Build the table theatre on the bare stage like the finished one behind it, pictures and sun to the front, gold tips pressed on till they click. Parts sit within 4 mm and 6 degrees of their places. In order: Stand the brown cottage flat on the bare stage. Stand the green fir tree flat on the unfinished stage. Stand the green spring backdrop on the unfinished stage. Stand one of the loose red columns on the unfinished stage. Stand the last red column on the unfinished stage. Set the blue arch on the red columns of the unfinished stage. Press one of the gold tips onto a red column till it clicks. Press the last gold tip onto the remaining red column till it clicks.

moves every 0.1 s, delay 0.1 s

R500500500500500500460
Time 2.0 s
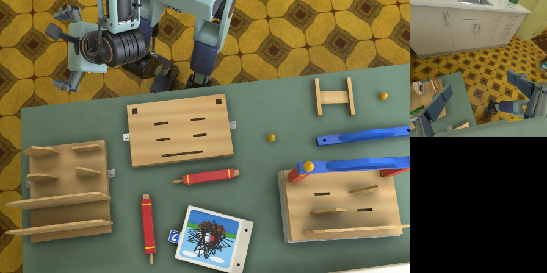C576 R411714354433568530506465593138e463608397

R498504496499500500460
R493510490498499500460
R487519482496498500460
R482527475493496500460
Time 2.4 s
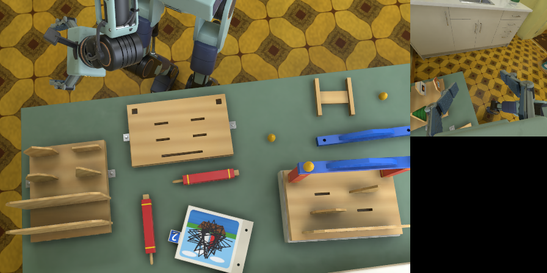C576 R409717351432568528505467594107e463609395

R479532469491496499460
R477534466491496499460
R475537464491495499460
R475538464490495498500
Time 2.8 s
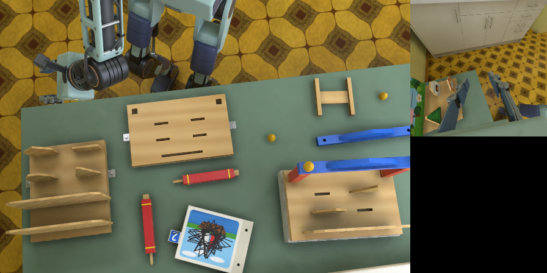C576 R400732337432571516500478598048e458614384

R476536465490495497500
R476536465491495497500
R478534466492495497500
R480530471493496497500
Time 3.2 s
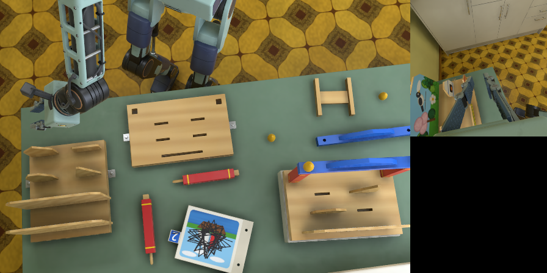C576 R389748321434575502493491599030e451624371

R485523477494497498500
R489516483495498498500
R493510489
R495506493498499499500
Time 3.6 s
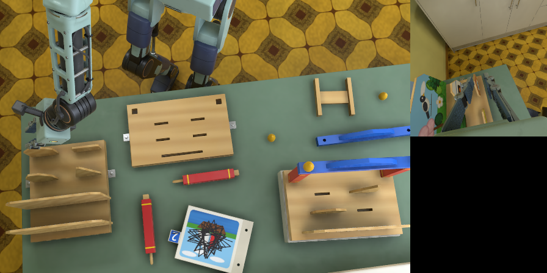C576 R383758312437577494489498599030e445632364

R497505496
R498503497499499500500
hold
R500500499
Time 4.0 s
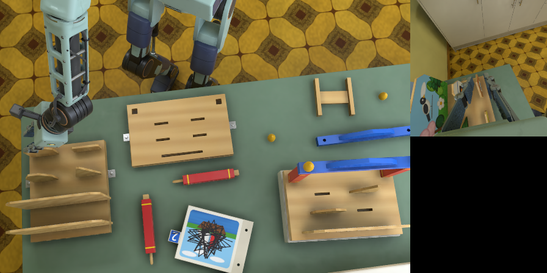C576 R382759311437578493488500599030e444634363

hold
hold
R500507497
R500515494499499500500
R499522494
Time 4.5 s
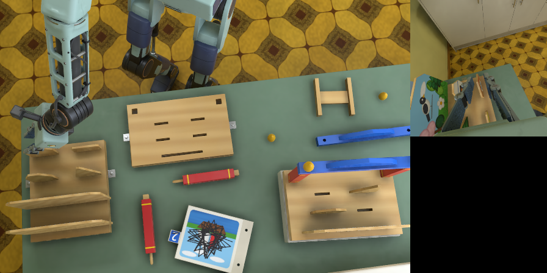C576 R381762309437578492488500599030e444636361

R498523496
R496520497
R496514499
R498509500
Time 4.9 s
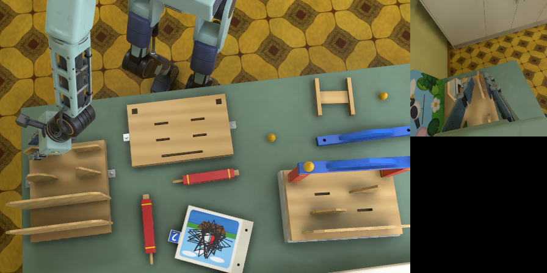C576 R380771308437578492488500599030e443642356

R499506499
R499504499
R499503500
hold
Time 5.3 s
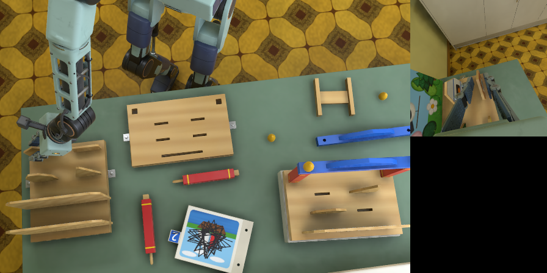C576 R380773308437578492487501599030e443644355

hold
R500500500500500500470
hold
hold
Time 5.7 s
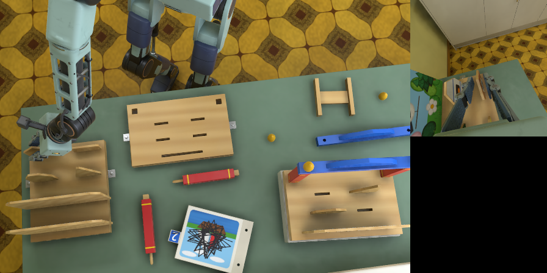C576 R380773308437578491487501599025e443644355

hold
hold
hold
hold
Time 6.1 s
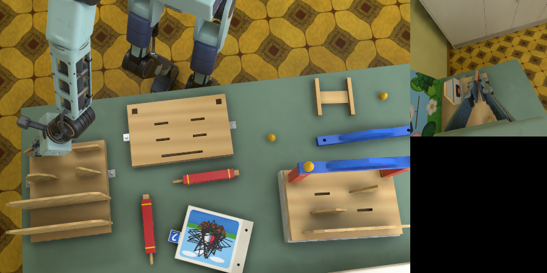C576 R380773308437578492487501599005e443644355

hold
R500491500
R501480500
R506467501
R513460502
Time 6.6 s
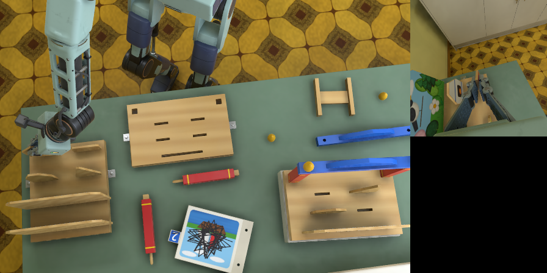C576 R380769308437577491487501599005e443641357

R525460504
R537466506
R547475508
R553484509
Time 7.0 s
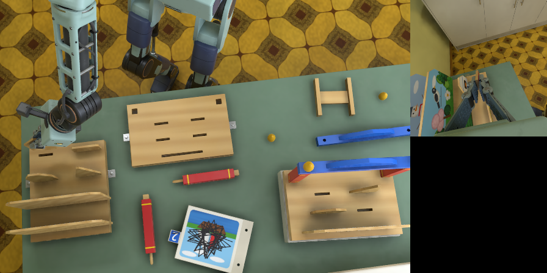C576 R390752309438578491487501599005e450628367

R555492509
R557496509
R556500509501501500500
R557502509
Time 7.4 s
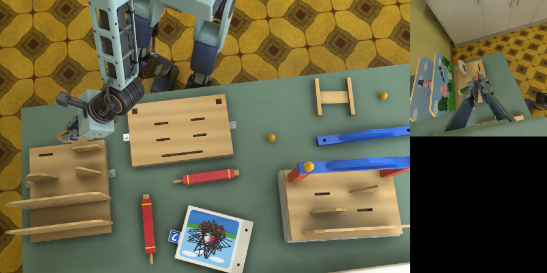C576 R414747313437577491487501599005e460622371

R556504509
R555506509
R556509508e519506492
R554512508e519509489
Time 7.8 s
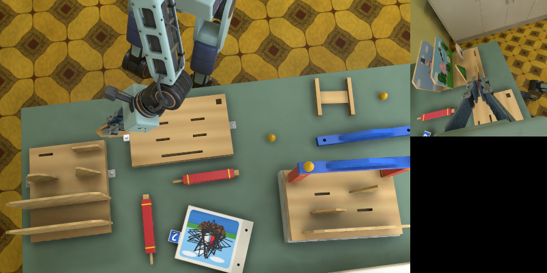C576 R439749317437577492487501599005e470622371

R546515507e519512488
R538518506
R526518504
R513516502
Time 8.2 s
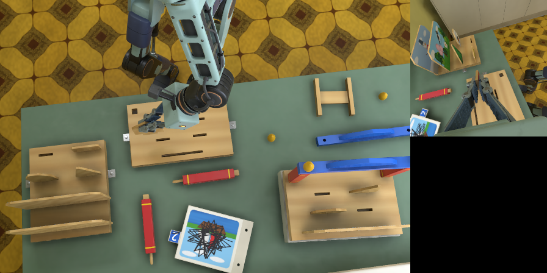C576 R461756321437577492488500599005e480628364

R506512501
R502509501500500500500
R500506500
R500504500
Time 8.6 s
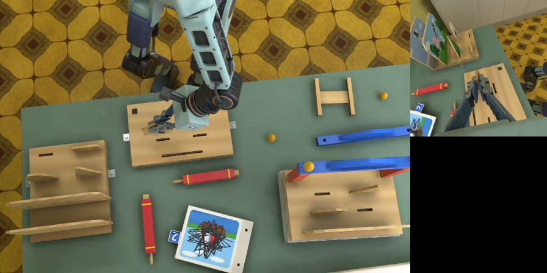C576 R464761321437577492488500599005e481631361

hold
R500500500
hold
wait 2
R500501499
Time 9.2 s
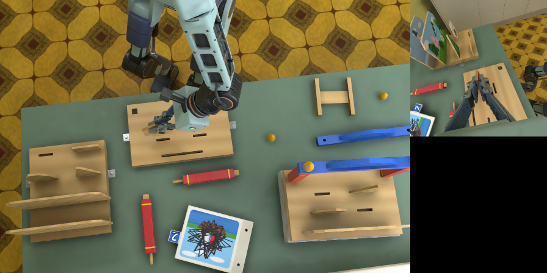C576 R464762321437577492488500599005e482631361

R501502498
R503503498
R503504498
R503504498
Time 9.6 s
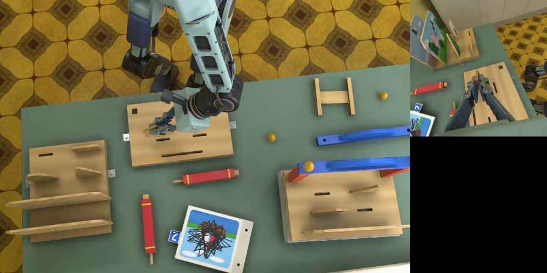C576 R464763321437577492488500599005e482632361

R503503498
R502503499
R501505499
R500505500
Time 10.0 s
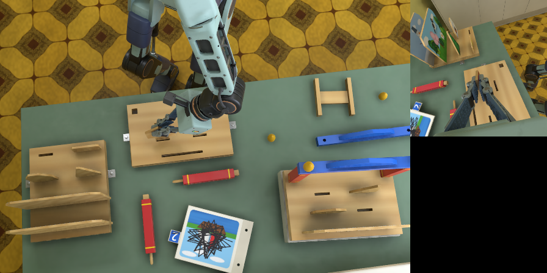C576 R465764320437577492488500599005e483634359

R500505500
R500505500
R500505500
R500505500
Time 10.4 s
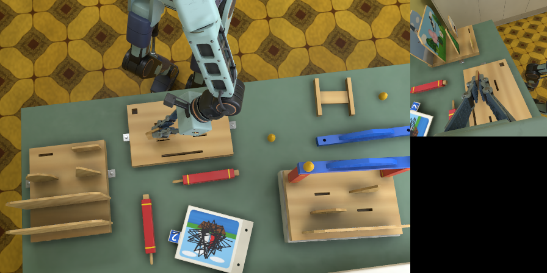C576 R465767320437577492488500599005e483635358

R500505500
R500505500
R500505500
R500505500
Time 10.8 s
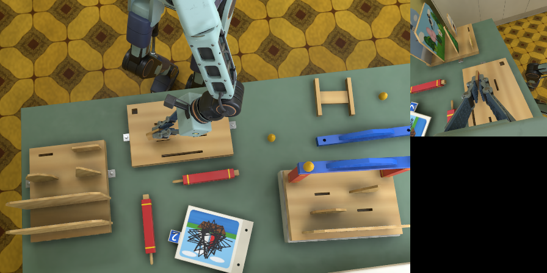C576 R465769320437577492488500599005e484637357

R500505500
R501505500
R501505500
R500505500
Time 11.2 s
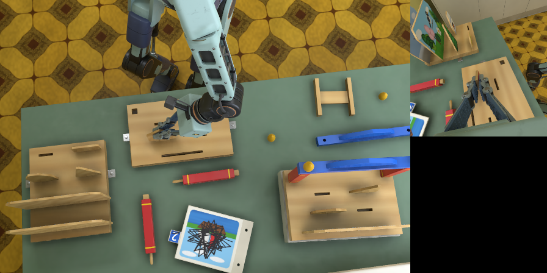C576 R466771320437577492488500599005e484638356

R500506500
R500504500
hold
R500500500
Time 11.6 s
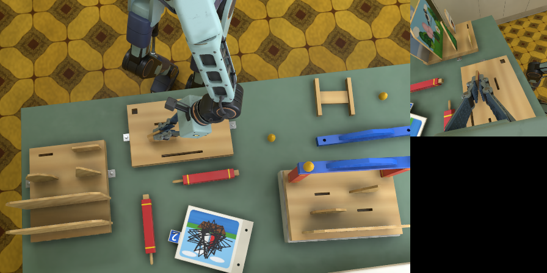C576 R465773320437577492488500599005e485640354

hold
hold
R500500500500500500522
hold
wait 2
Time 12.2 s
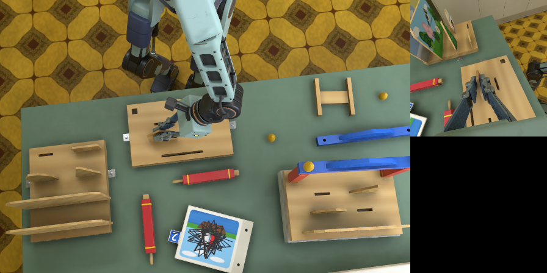C576 R466773320437577492488500599017e485640354

hold
hold
hold
hold
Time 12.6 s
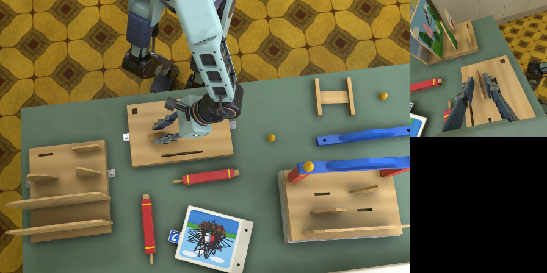C576 R465773320437577492488500599028e485640354

R500490500
R498478499
R493464497
R487456493500500500503
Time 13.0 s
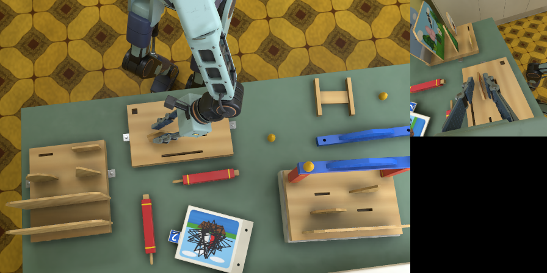C576 R465768320437577492488500599028e484637357

R476456487
R465465481
R456479475
R450491472
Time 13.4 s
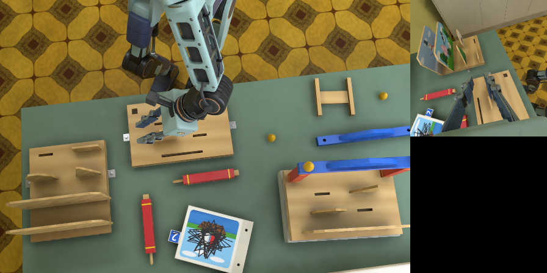C576 R455751314437578492488501599031e476626366

R447500471500500500500
R448506473
R452510475
R459513478
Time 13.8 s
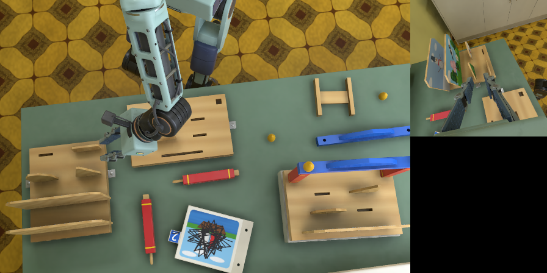C576 R432749302438578493488500599031e466628363

R469513484
R481513490
R490510495
R495508498
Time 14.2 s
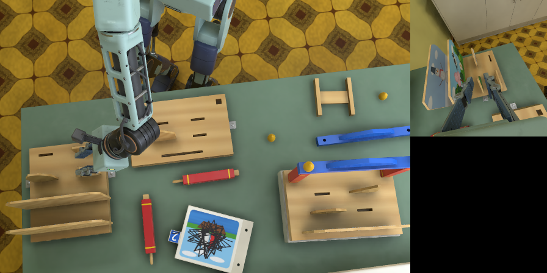C576 R418755295438578493488500599031e459635358

R497506499
R499504499
R500502500500500500500
hold
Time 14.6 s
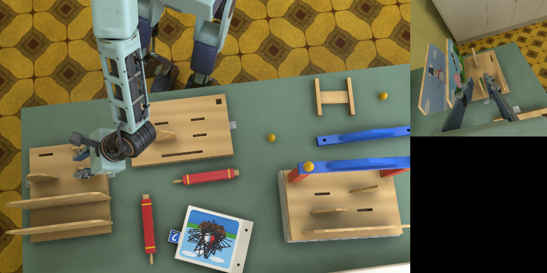C576 R416757294437578492488500599031e459637356

hold
hold
hold
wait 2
R497511499
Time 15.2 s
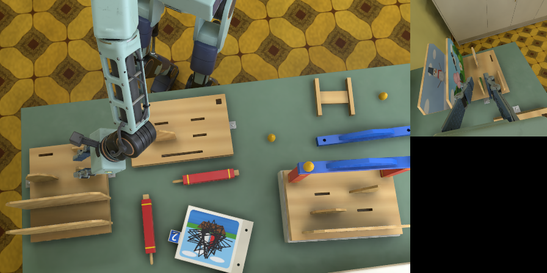C576 R417758294437578492488500599031e459637356

R494521499
R494525498
R495522499
R496517500
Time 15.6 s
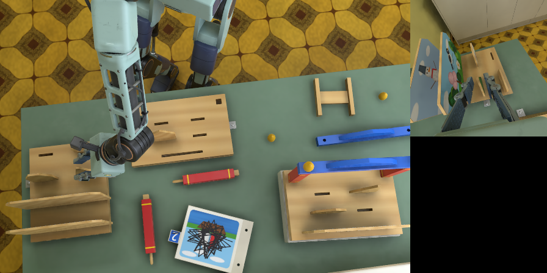C576 R414766293437578493488500599031e458641353

R497512499499500500500
R498507499
R499504500
hold
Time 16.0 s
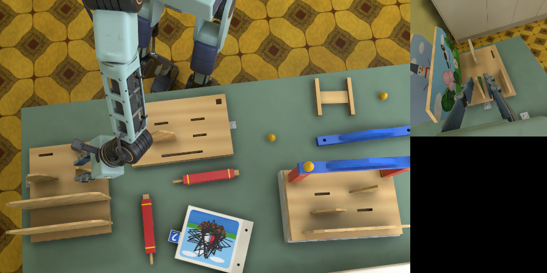C576 R413771293437578492488501599031e458645350

hold
hold
R500500499500500500469
hold
R500500500
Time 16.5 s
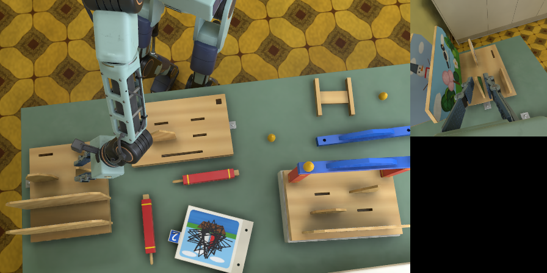C576 R413771293437577492488501599025e458646350

hold
hold
hold
hold
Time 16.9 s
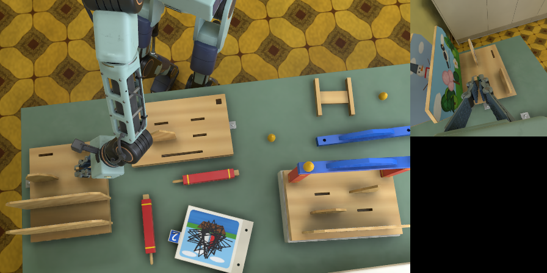C576 R413771293437578492488501599005e458646350

hold
R500490500
R501479501
R503466504e496476518
R507459510
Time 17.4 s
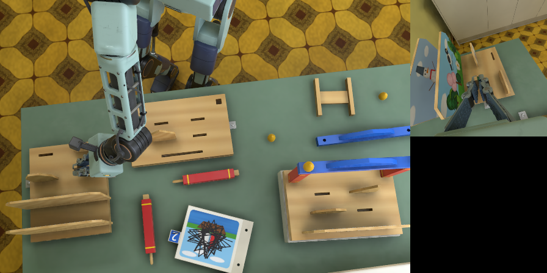C576 R413765294437577492488501599005e458642352

R515459520
R524465530
R531477537
R534487542
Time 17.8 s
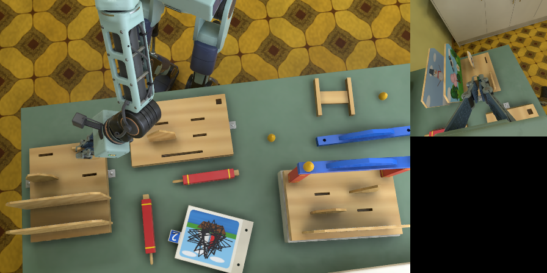C576 R421748304437577491488502599005e460628364

R536495544
R536500545
R537504544
R539506543
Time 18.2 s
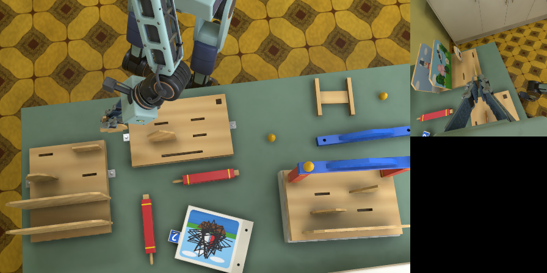C576 R437746323437577491487501599005e468619374

R542507540
R544507535
R549508528
R552509519
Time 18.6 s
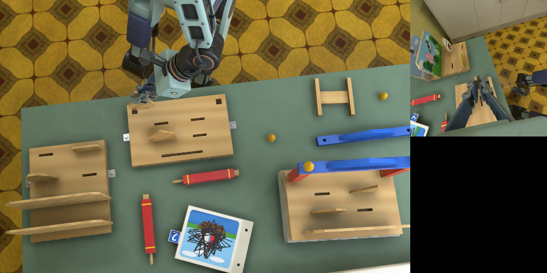C576 R459749341437577491488501599005e479617378

R554510504
R555511492
R549512486
R541512485
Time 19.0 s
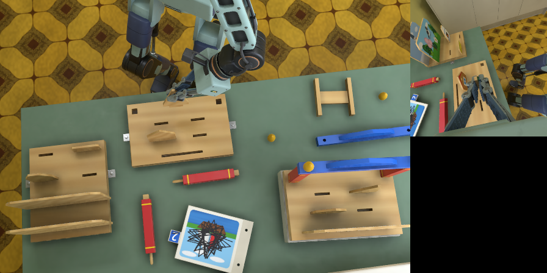C576 R479753340437577492488500599005e486622373

R529511488
R519510492
R510509496
R504508498
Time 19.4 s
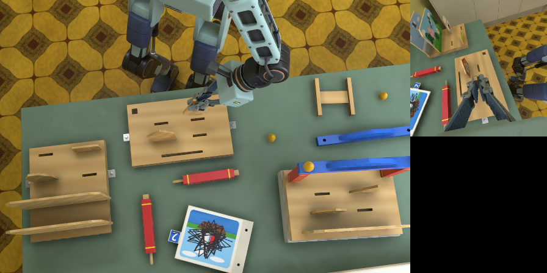C576 R490758336437577492488500599005e493630367

R502507499
R501505499
hold
hold
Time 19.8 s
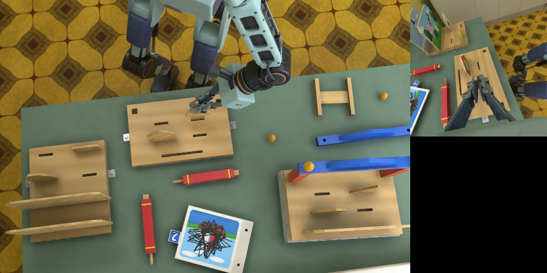C576 R491760335437578492488501599005e495632365

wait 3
R500501501
R499503501
R499505501
R499505501
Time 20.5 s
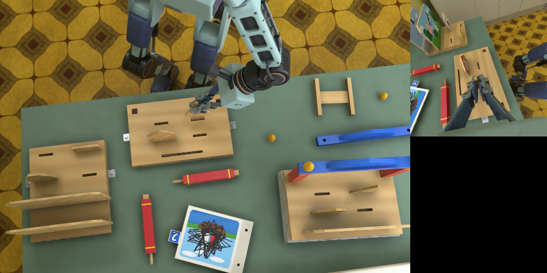C576 R491761336438578492488501599005e495632365

R500505501
R500505501
R500505500
R500505500
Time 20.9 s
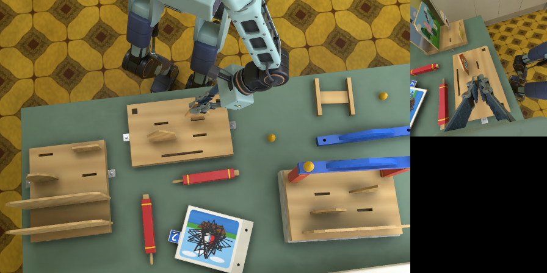C576 R491763336437578492488501599005e496633364

R500505500
R500505500
R500505500
R500505500
